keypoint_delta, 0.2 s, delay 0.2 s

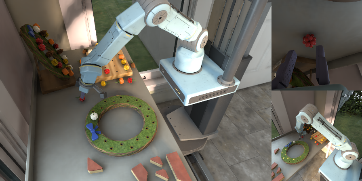R -246 667 660, -36 93 8, -21 0 -98, 38. Base. Camera 724, 0 69 72, 100 0 0

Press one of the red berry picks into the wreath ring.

R490519501502501499501500499 B500500500
